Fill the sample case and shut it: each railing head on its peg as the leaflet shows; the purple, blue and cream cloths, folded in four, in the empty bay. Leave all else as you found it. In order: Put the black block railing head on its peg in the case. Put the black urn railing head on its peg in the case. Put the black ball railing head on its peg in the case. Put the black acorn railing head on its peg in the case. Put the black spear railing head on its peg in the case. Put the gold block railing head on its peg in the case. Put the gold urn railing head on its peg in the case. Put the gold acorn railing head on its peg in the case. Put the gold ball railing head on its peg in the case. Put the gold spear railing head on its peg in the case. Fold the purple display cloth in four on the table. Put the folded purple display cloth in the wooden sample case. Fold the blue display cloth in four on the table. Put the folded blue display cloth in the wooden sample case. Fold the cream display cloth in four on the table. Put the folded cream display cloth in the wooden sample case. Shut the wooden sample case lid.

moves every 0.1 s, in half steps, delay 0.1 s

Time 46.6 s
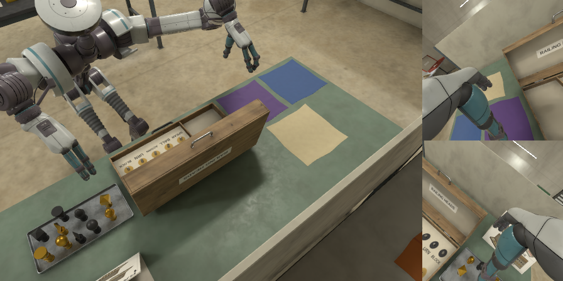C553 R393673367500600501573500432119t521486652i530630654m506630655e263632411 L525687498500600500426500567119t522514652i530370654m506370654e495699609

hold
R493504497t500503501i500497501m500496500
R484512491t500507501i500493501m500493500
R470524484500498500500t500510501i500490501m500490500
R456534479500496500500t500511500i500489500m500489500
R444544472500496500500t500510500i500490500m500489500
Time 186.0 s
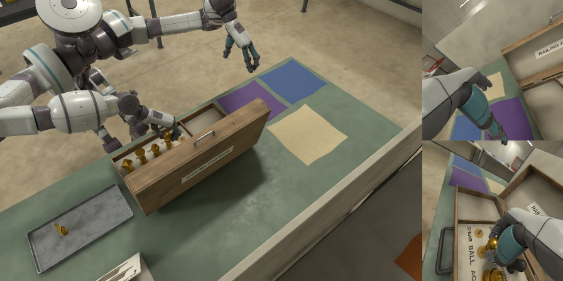C553 R445741441500600498600500499029t522533653i530581654m506583654e320656390 L525687498500600500426500567119t522514652i530370654m506370654e495699608

R500514500
R499512502
R499510502
R500506500
R500502500
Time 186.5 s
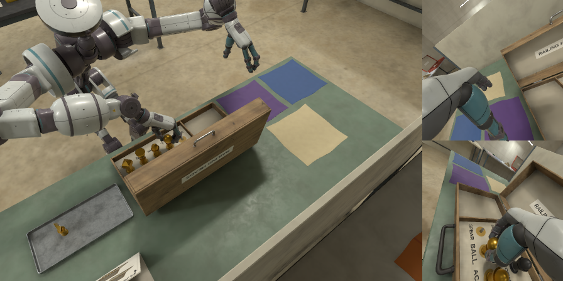C553 R445745441500600498600500499029t522533653i530581654m506583654e321658390 L525687498500600500426500567119t522514652i530370654m506370654e495699608

hold
hold
R500502500t501508498i499495499m500497499
Rt500499500i500499500m500499500
Ri500501500m500501500
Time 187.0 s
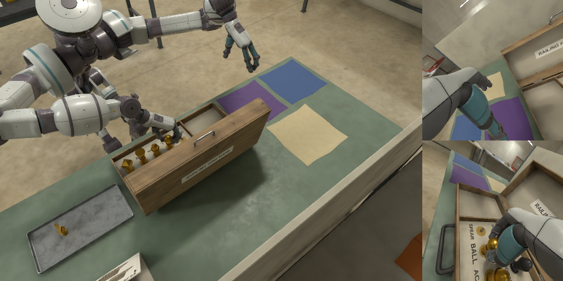C553 R445745441500600498600500499029t522532653i530581654m506583654e321658390 L525687499500600500426500567119t522514652i530370654m506370654e495699608

hold
Rt500499500i500501500m500502500
Ri500502500m500502500
Rt500495500i500506500m500505500
Rt499493500i500509500m500507500
Rt499494500
Rt499497500
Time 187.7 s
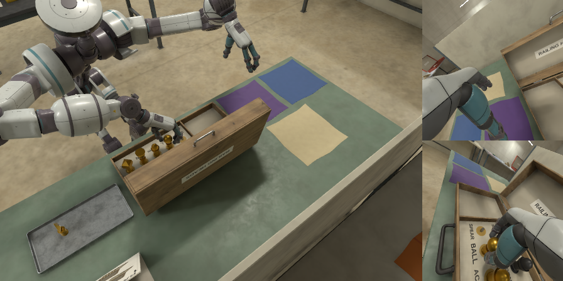C553 R445746441500600498600500499043t522526654i530589654m506590654e321658390 L525687498500600500426500567119t522514652i530370654m506370654e495699608

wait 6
R500502500
hold
hold
hold
R500488500
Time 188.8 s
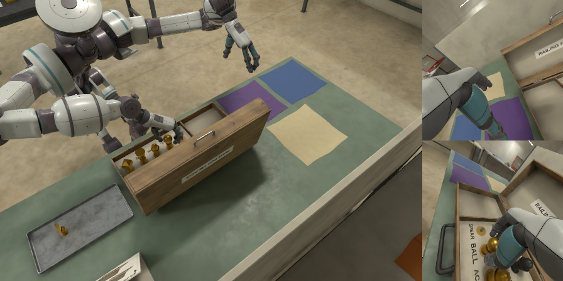C553 R445746441500600498600500499047t521524654i530592654m506591654e321659390 L525687498500600500426500567119t522514652i530370654m506370654e495699608

R500474500
R500460500
R498454500e487482505
R500460500e488488503
R500472498
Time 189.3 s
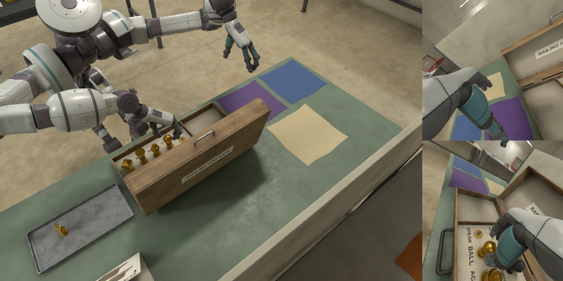C553 R445737441500600498600500499047t521524654i530592654m506591654e319655391 L525686499500600500426500567119t522514652i530370654m506370654e495699608

R502486500
hold
R500500500
hold
hold
hold
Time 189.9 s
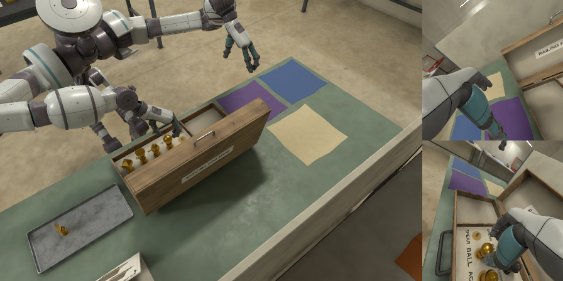C553 R445734441500600498600500499047t521524654i530592654m506591654e318654391 L525687499500600500426500567119t522514652i530370654m506370654e495699608

R500488500t500506500i500497500m500497500
R499474496t500507500i500493500m500494500
R486464485502498500500i500490500m500491500
R470464470502494501500t500505500i500496500m500496500
R451478450504490501500t500505500i500495500m500495500e427524488
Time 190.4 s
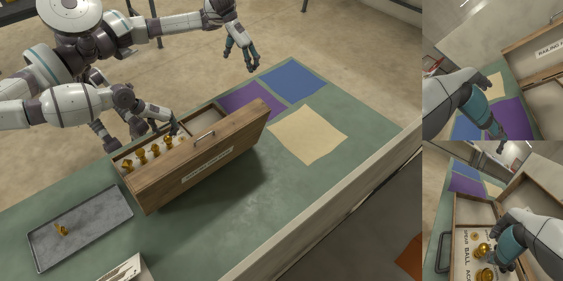C553 R443729439500600499600500500033t522530654i530584655m506584654e316652391 L526687499500600500426500567119t522514652i530370654m506370654e495699608

R440492434507488503500t500505500m500497500e412542483
R434500427507488503500t500502499i500498500m500499500e409548486
R432502428507488503500t500507498i500495499m500497499e412550492
R432500429507488503500t500501500i500499500m500500501e415550495
R434500429507488503500t500506499i500497499m500498500e424546499
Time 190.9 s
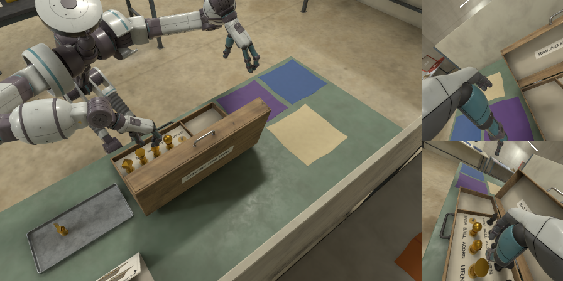C553 R426727421499600504599501511022t522537652i530579654m506581654e293662388 L525687498500600500426500568119t522514652i530370654m506370654e495699608

R434500429507488504500t501509498i500495499m500498499e435540503
R434502427507488504500t500498501i500501501m500499500e437542504
R434500427507488504500i500503501
R434500427507488504500m500501501
R432500429507488503500
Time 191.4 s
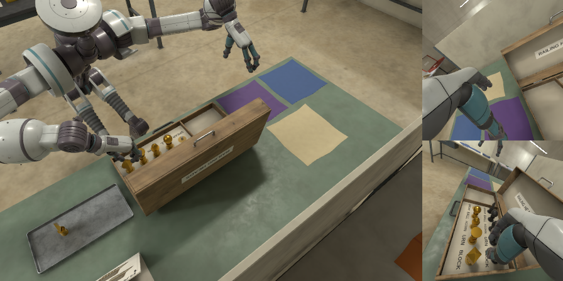C553 R408727402496599510597502523022t522537653i530579655m506580654e274674389 L525686498500600500426500568119t522514652i530370654m506370654e495699608

R434500429505488503500t500499500
R434500427505488505500
R434500427507488504500
R434500427507488504500e481520505
R434500427505488505500e486516503
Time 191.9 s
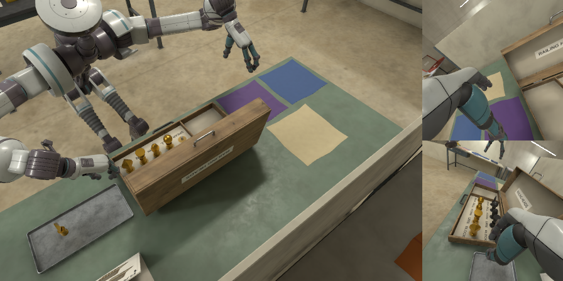C553 R390727383493598516594501534024t522536653i530580655m506580655e263680392 L525687499500600500426500567119t522514652i530370654m506370654e495699608

R434502427505486505500e492510502
R434500427505486505500e496506501
R434500429505488505500e503506497
R434500429507488504500
R434502427507488504500
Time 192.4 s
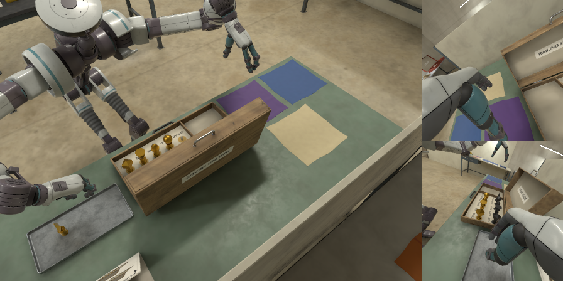C553 R371727364489597521589500545024t522536653i530580655m506580655e260684392 L525687499500600500426500567119t522514652i530370654m506370654e495699608

R434502427506488507500
R436500429506488507500
R439502432505488505500
R453518447503490505500
R469532464501492504500
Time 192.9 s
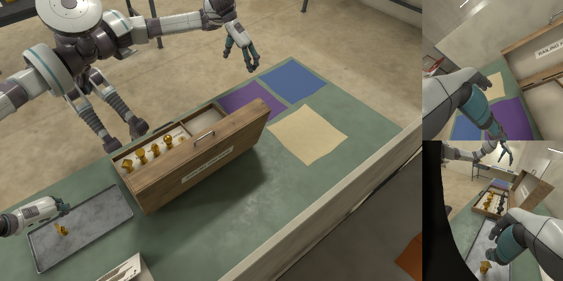C553 R354727346485596526584498554024t522536653i530580655m506580655e263683391 L525687499500600500426500567119t522514652i530370654m506370654e495699608

R485536481
R496530493
R500518500
hold
R500500500500500502500
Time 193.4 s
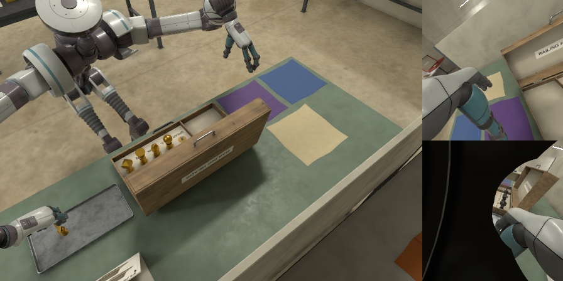C553 R350735342483595525582500557024t522536653i530580655m506580655e265685390 L525687498500600500426500567119t522514652i530370654m506370654e495699608

hold
hold
R500504500
R500512500
R500520500
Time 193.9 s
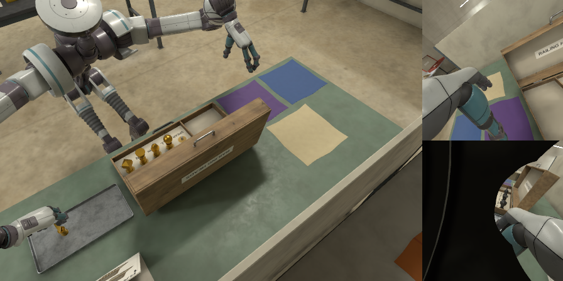C553 R350735342482595526582500557024t522536653i530580655m506580655e266685390 L525687499500600500426500567119t522514652i530370654m506370654e495699608

R500526500
R500532500
R500536500e498516499
R500534502
R500528502
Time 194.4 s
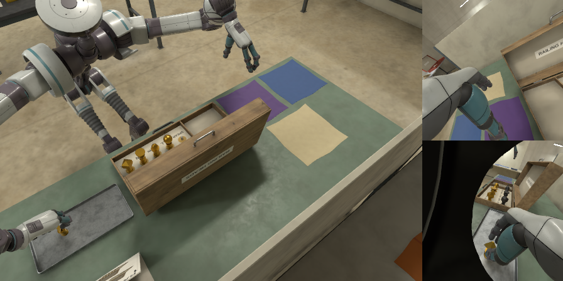C553 R350743342482595526582500557024t522536653i530580655m506580655e266687390 L525687499500600500426500567119t522514652i530370654m506370654e495699608

R502520500
R502514500
hold
hold
hold
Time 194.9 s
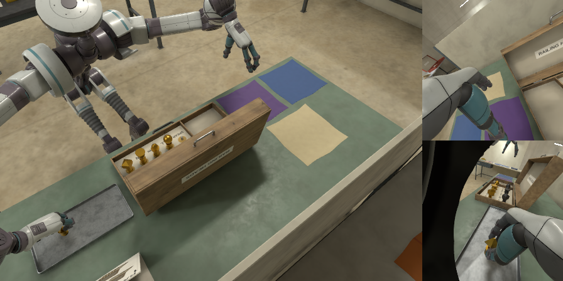C553 R351747342482595526582500557024t522536653i530580655m506580655e266689389 L525687498500600500426500567119t522514652i530370654m506370654e495699608

Rt500504500i500497500m500496500
Rt500506500i500495500m500495500
Ri500495500m500495500
Rt500505500i500495500m500495500
Rt500505500i500495500m500495500
Rt500505500i500495500m500495500
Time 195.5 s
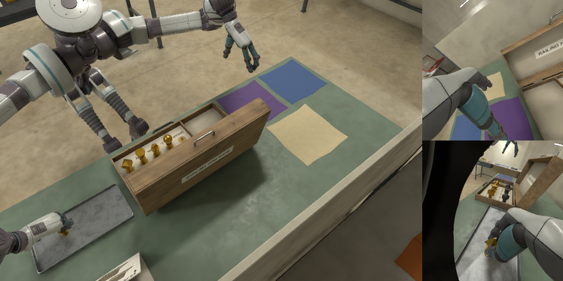C553 R351747342482595526582500557011t522542654i530574655m506574655e266689389 L525687498500600500426500567119t522514652i530370654m506370654e495699608

Rt500500499i500499500m500495500
Rt500502499i500498499m500499499
Rt500507498i499495498m500499499
Rt501513497i499492498m500498499
Rt501516495i499490497m500496498
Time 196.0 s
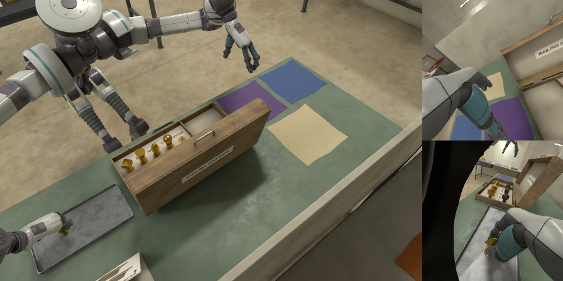C553 R351747342482595526582500557008t521543653i530573655m506570654e266689389 L525687498500600500426500567119t522514652i530370654m506370654e495699608

hold
Rt502514496
hold
hold
hold
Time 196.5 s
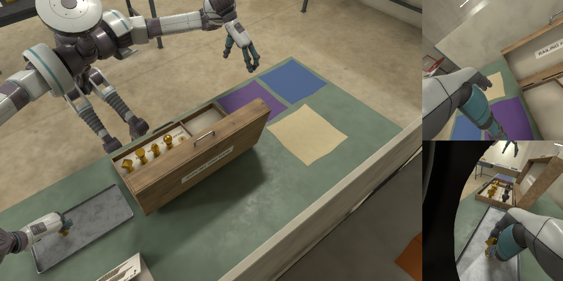C553 R351747342482595526582500557006t521545653i529572655m506570654e266689389 L525687499500600500426500567119t522514652i530370654m506370654e495699608

hold
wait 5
R498488500
R500470500
R500446500
R502428500
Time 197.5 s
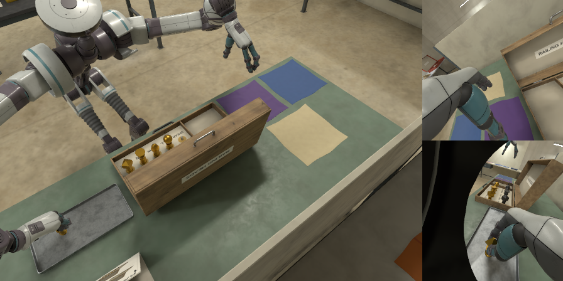C553 R351743342482595526582500557006t521545653i529572655m506570654e266688390 L525687498500600500426500567119t522514652i530370654m506370654e495699608

R500412502
R505406505500502500500
R521412520500508500500
R538428538500516500500
R554456555500522500500e478500509
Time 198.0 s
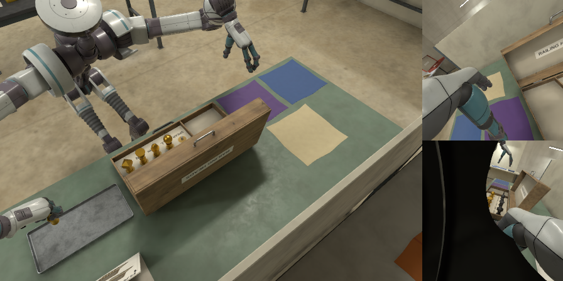C553 R354721345484595526585500553006t521545653i529572655m506570654e266681390 L525687498500600500426500567119t522514652i530370654m506370654e495699608

R564482565500526500500
R570498570502528500500
R572500570501528498500
R572502570500530498500
R572500572500530498500
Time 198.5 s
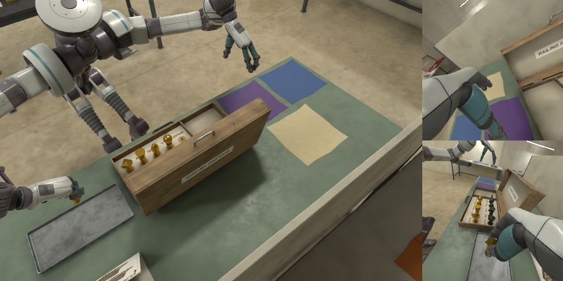C553 R372717363489595529595501531006t521545653i529572655m506570654e260681392 L525687498500600500426500567119t522514652i530370654m506370654e495699608

R570500572501528496500
R570500572501528496500e496504501
R570500572500530498500
R572502572500530498500
R572500574501528498500
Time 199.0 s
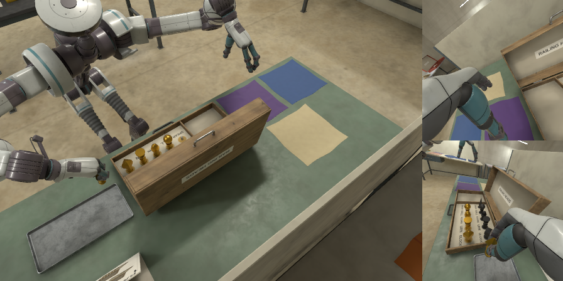C553 R391717382497595531600501505006t521545653i529572655m506570654e259680393 L525686498500600500426500567119t522514652i530370654m506370654e495699608

R572500572501528498500
R570500572500528498500
R570500572499528496500e534470494
R571500574499528496500e541470492
R572502574500528498500e554460492
